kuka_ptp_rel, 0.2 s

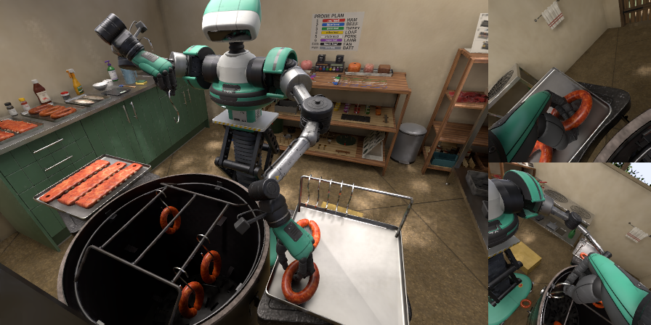R joints 111 30 -82 80 138 -89 -38, 400 -21 1329, -20 -2 -98, -19 98 1, 0, tips 13 41 124, 17 51 125, 6 45 66, -10 41 59, -21 40 53. L joints 76 45 -85 56 46 -78 97, 605 474 989, 5 -1 -100, -22 -98 0, 19, tips 15 -30 124, 23 -63 125, 6 -63 125, -10 -42 56, -22 -41 51. Torso joints 379. Base. Camera 958 571 1566, -71 -43 -56, -48 87 -6

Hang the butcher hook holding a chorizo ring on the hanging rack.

R: PTP_REL {A1 0.02, A2 0.03, A3 0.01, A4 0.09, A5 0.00, A6 0.03, A7 0.05}
L: PTP_REL {A1 0.76, A2 0.84, A3 0.40, A4 1.40, A5 0.05, A6 -1.22, A7 -0.32}
L: GRIP(4.1)
